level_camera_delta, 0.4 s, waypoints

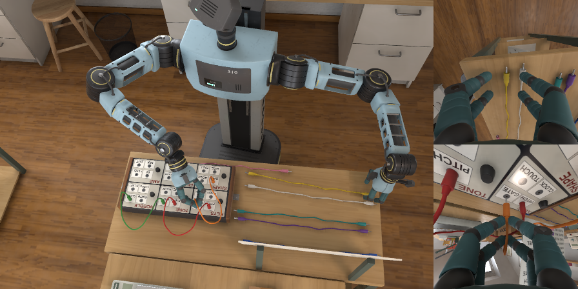R -167 1268 481, 33 70 -63, 89 -1 45, 1, tips 19 -7 131, 19 11 131, -19 6 130, -19 -5 130. L 441 1339 534, -12 99 3, -24 0 -97, 44, tips 18 30 131, 19 -30 131, -19 -30 131, -19 30 131. Base. Camera 1383, -7 87 48, 100 8 0

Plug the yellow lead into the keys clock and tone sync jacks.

R500506501499500500499t500509496i500486494m500489494r500511494 L500500500500500500501t500500500i500500500m500500500r500500500
